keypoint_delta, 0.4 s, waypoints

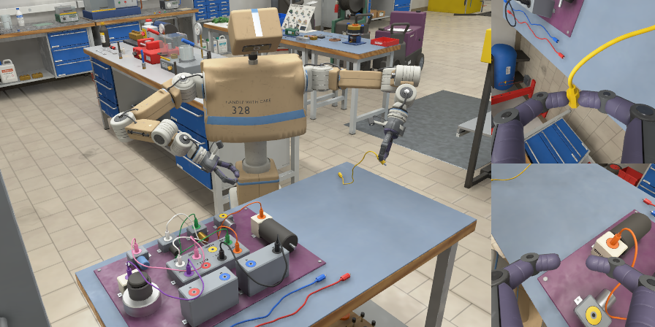R -57 747 1396, 82 56 -12, -11 -6 -99, 26, tips 0 -22 130, 0 21 130. L 405 647 1289, -41 76 -51, 29 64 71, 7, tips 0 12 129, 0 -11 131. Base. Camera 906, -2 44 90, 100 4 0

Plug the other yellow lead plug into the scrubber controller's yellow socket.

R554523517508489496503488487t500500500i500500500 L434428514461479504471488513t500477482i500534468 B500500500
